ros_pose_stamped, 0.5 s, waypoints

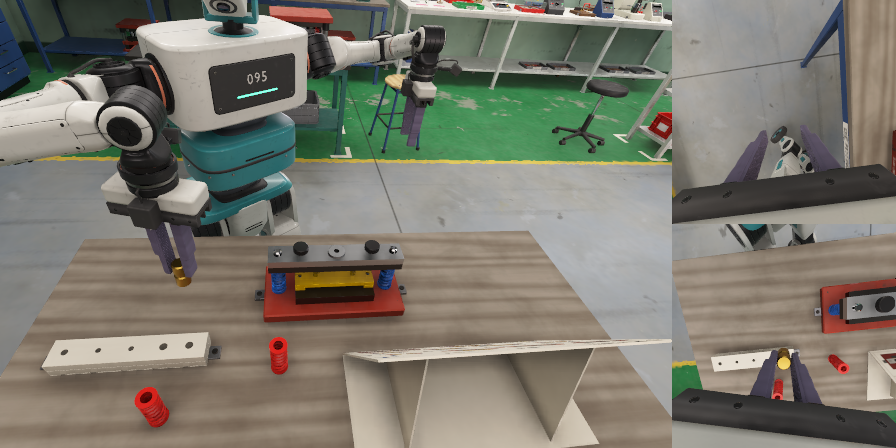R 361 -301 190, -1 0 -100, 77 64 -1, 24. L 271 420 179, 0 0 -100, 81 -58 0, 60. Base. Camera 804 -397 643, -53 54 -66, 67 74 7
right_pose: {position: {x: 0.3609, y: -0.3009, z: 0.1895}, orientation: {x: -0.427, y: -0.904, z: 0.003, w: 0.002}}
right_gripper: {position: 0.0241}
left_pose: {position: {x: 0.2705, y: 0.4202, z: 0.1789}, orientation: {x: -0.890, y: -0.456, z: -0.001, w: 0.001}}
left_gripper: {position: 0.0604}
base: {forward: 0.0000, left: 0.0000, turn_left: 0.000}

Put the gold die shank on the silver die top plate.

right_pose: {position: {x: 0.4044, y: -0.1784, z: 0.2095}, orientation: {x: -0.061, y: -0.998, z: 0.001, w: -0.001}}
right_gripper: {position: 0.0144}
left_pose: {position: {x: 0.2697, y: 0.4201, z: 0.1788}, orientation: {x: -0.890, y: -0.456, z: -0.001, w: 0.001}}
left_gripper: {position: 0.0598}
base: {forward: -0.0005, left: 0.0000, turn_left: 0.000}
